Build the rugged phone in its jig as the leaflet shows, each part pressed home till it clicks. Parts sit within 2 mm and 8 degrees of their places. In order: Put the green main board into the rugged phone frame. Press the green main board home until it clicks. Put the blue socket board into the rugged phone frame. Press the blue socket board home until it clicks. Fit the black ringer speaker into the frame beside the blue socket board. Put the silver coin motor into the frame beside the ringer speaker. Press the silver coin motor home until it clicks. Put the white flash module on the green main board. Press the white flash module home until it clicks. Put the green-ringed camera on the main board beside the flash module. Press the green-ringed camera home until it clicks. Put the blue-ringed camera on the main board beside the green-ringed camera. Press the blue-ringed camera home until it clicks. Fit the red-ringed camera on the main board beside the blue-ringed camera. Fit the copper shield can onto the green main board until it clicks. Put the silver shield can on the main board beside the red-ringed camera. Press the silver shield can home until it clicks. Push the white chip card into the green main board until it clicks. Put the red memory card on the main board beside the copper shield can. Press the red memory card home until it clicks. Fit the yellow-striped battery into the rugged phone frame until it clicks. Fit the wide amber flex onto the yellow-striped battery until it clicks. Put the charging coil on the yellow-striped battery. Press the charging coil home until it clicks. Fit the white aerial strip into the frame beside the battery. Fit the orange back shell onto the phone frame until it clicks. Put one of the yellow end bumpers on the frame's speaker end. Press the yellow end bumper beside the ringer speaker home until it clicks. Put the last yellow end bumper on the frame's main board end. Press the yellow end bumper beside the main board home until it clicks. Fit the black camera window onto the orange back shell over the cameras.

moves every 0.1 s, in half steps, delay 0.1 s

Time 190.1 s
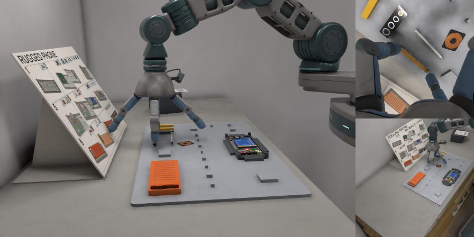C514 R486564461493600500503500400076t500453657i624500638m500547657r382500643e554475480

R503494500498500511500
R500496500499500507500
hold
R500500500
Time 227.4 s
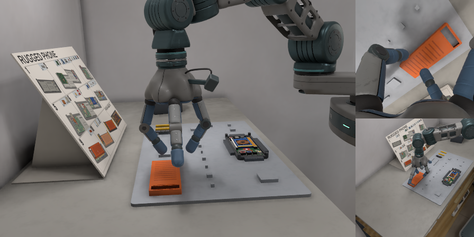C514 R498557405501600500400501497037t500472658i624500638m500528657r376500638e555476450

R478510483
Re497512497
hold
hold
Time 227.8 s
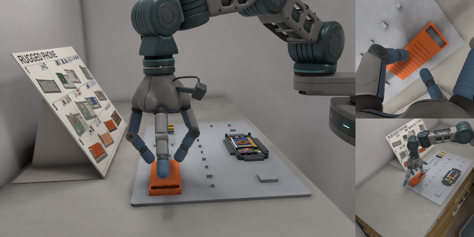C514 R494559402500600500400500497037t500472658i624500638m500528657r376500638e550482444

R503496500t500496500m500505500
R503494500
R501498501
R501504501
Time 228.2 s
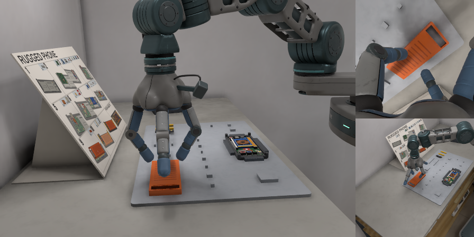C514 R494558402500600500400500497044t500468658i624500638m500531657r376500638e551481445

hold
hold
hold
R500508500
R500518500
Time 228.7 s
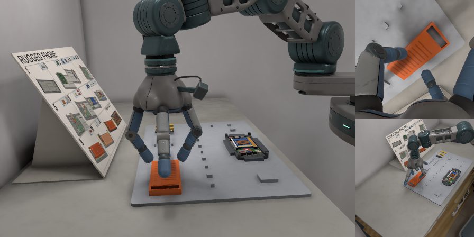C514 R494559402500600500400500497046t500468658i624500638m500532657r376500638e551481445

R500522500
R501520501500502500500
R501516501
R500514500500500500500
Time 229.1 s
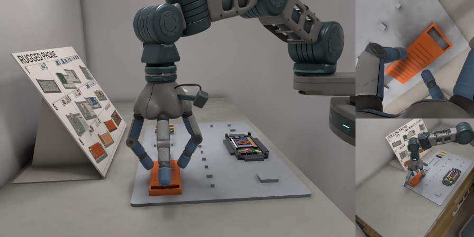C514 R494563402500600500400500498046t500468658i624500638m500533657r376500638e550483445

R500510500
R500506500
hold
hold
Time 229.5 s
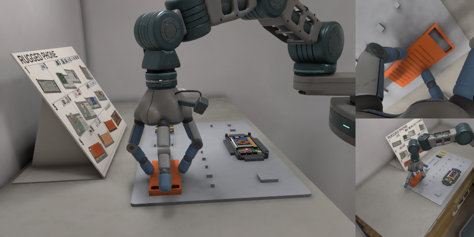C514 R494566402500600500400500498046t500468658i624500638m500533657r376500638e550484444

hold
Rt500504500m500496500
hold
Rt500502499m500498499
Rt500505498i499500502m500493498r504500503
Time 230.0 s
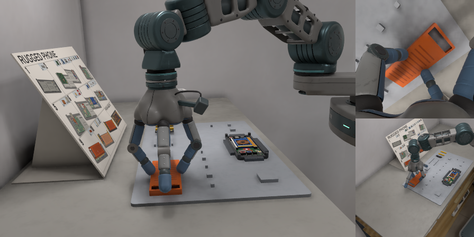C514 R494566402500600500400500498040t500471658i624500638m500530657r376500638e550484444

Rt500507498i495500504m500490497r507500506
Ri493500506
Ri493500506r507500505
Ri493500505r507500505
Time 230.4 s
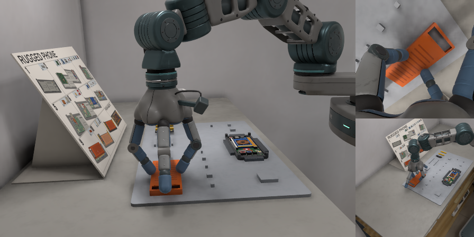C514 R494565402500600500400500498039t500472657i619500642m500529657r382500643e550484444

Ri493500505r507500505
Ri493500505r507500505
Ri493500505r507500505
R500498500i493500505r507500504
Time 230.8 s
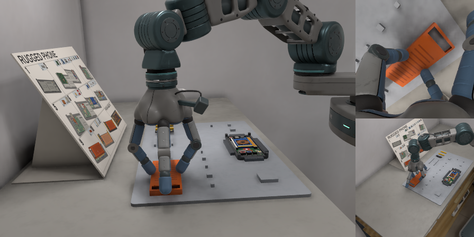C514 R494565402500600500400500498039t500472658i611500648m500530657r390500649e550484444

R500490500i493500504r507500504
R500480500i492500504r508500504
R500470500
R507470507i494500503r506500503
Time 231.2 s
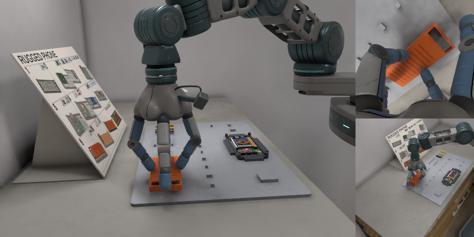C514 R494563402500600500400500498039t500472658i602500653m500530658r398500653e550483444

R522474517
R545480540
R570480562
R588484578
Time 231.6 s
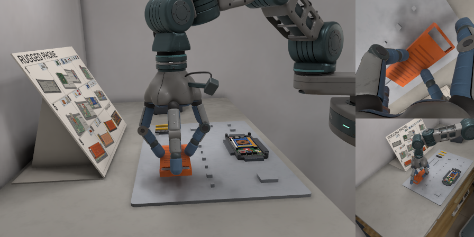C514 R501558408500600500400500498039t500472658i598500655m500530658r403500656e555477449

R596488582e576450580
R599494582
R599498585
R597504583
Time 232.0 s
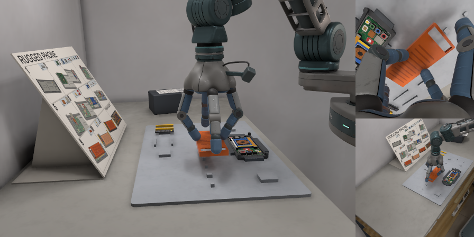C514 R521555425499600500400499498039t500472658i598500656m500530658r403500656e571465466

R596510582
R581514569
R557516548
R530514527
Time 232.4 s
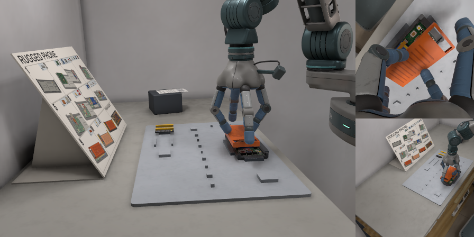C514 R540558441499600500400499498039t500472658i598500656m500530658r403500656e587456480

R512508511
hold
hold
hold
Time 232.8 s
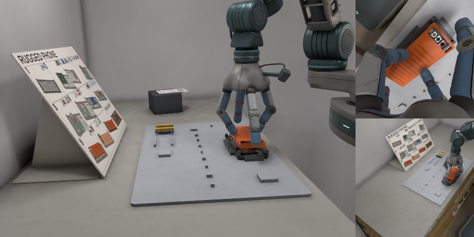C514 R542559443500600500400500498039t500472658i598500656m500530658r403500656e590455482

R499508501501498499500
R500516503
R499518501500498500500
R499516501
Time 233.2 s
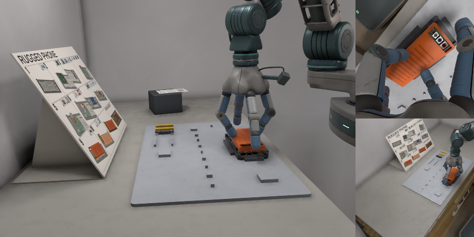C514 R542561443501600501400501497039t500472658i598500656m500530658r403500656e589456481

R499516501
R501514501
R501510501
R500508500
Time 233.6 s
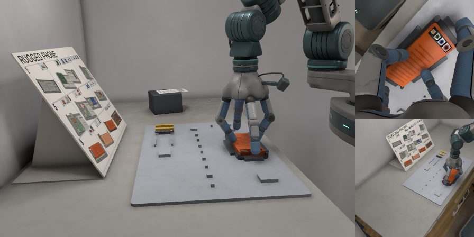C514 R542564444500600500400500496039t500472658i598500656m500530658r403500656e588457480

R500512500
R500514500
R500518500
R500522500
R501526501
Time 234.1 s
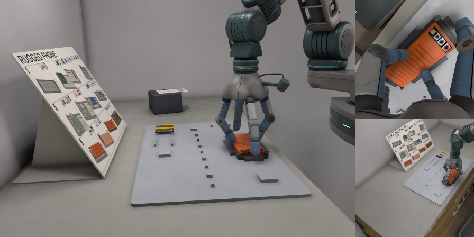C514 R542565444500600500400500496039t500472657i598500656m500529657r403500656e587457480

R501526501
R501528501
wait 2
R500512500t500505498i502500499m500492497r497500499
R500496500t500500499i512500493m500497499r488500494
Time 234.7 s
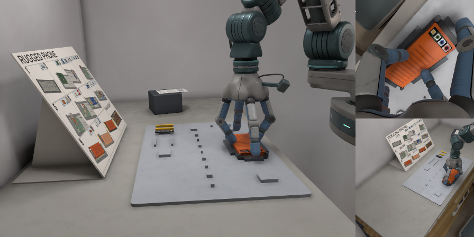C514 R542565444500600500400500496039t500472657i598500656m500530657r403500656e587457480

R501486501t500496500i515500491m500502500r478500487
R500476503t500494501i520500487m500504501r481500487
R488476513i517500488m500505501r484500487
R471480530i512500491r492500493
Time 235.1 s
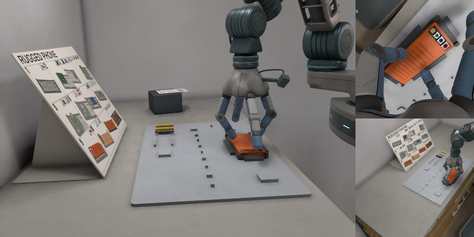C514 R542562444500600500400500496045t500467657i615500645m500531657r383500644e588456481

R447484554r495500495
R428484575
R416488589i501500499
R415490593e465522533
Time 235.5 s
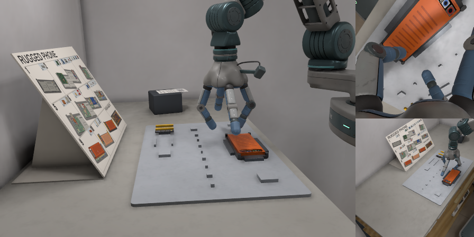C514 R530558457500600500400500496049t500466658i624500638m500534657r376500638e585456485

R415496593
R415498593
R414502592
R414506592
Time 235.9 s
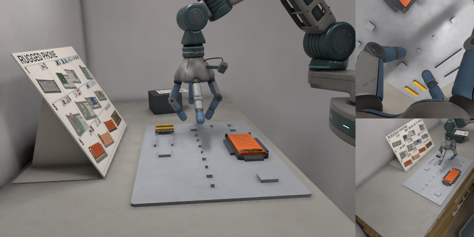C514 R513557475501600500400501496049t500466658i624500638m500534657r376500638e576462492

R415510590
R420514584
R439516563501502501500
R461514541
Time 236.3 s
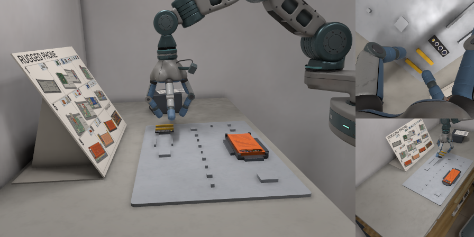C514 R494559496501600500400501496049t500466658i624500638m500534657r376500638e563470498

R483508517
hold
hold
R500500500
